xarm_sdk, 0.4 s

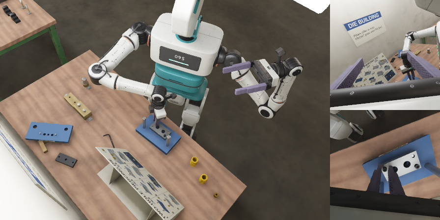R 333 -35 61, 1 -1 -100, 80 60 0, 19. L 282 251 491, 51 -85 -15, -85 -47 -22, 128. Base. Camera 1012 154 1283, -53 -12 -84, -32 94 7
right.set_servo_cartesian([333.2, -35.0, 60.9, 179.8, 0.6, 126.8])
right.set_gripper_position(125)
left.set_servo_cartesian([281.7, 251.3, 490.9, -124.2, -74.6, -115.8])
left.set_gripper_position(850)
base.move(0.0, 0.0, 0.0)

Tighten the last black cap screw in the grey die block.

right.set_servo_cartesian([333.5, -35.9, 60.7, 180.5, 0.2, 178.0])
left.set_servo_cartesian([281.7, 251.2, 490.7, -124.3, -74.6, -115.8])
